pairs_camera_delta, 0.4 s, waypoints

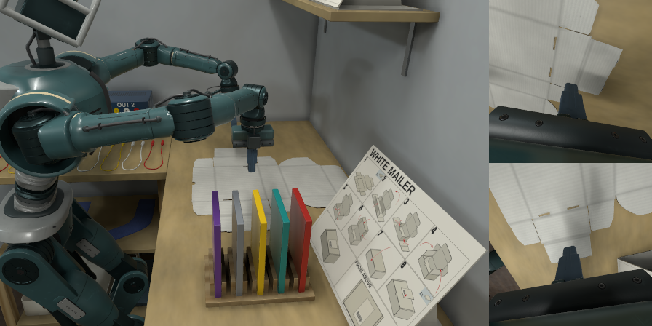R 20 12 1151, -1 89 45, 99 -3 10, 0. L -37 -129 1480, 11 93 34, -12 -33 94, 0. Base. Camera 664, 2 -90 -44

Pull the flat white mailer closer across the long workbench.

L: position x=+14 y=-20 z=+9 rotation rx=+6.1 ry=+1.2 rz=-1.0 grip=+1 | base forward=+0 left=+0 turn_left=+0.0
